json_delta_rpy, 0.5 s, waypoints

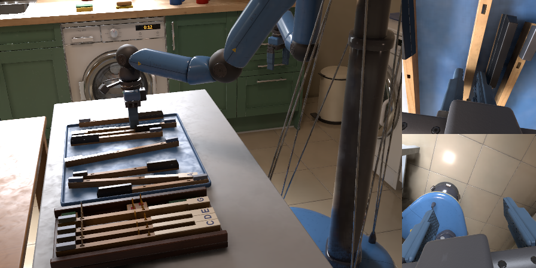R 221 -519 55, 0 0 -100, -48 -88 0, 94. L 588 171 34, 0 0 -100, -49 87 0, 18. Base. Camera -57 1472 658, 27 -86 -42, -96 -29 -2

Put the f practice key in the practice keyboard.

{"right": {"position": {"x": 0.0, "y": -0.1, "z": 0.1}}, "left": {"position": {"x": -0.6, "y": 0.1, "z": -2.6}, "grip": 0.00}}
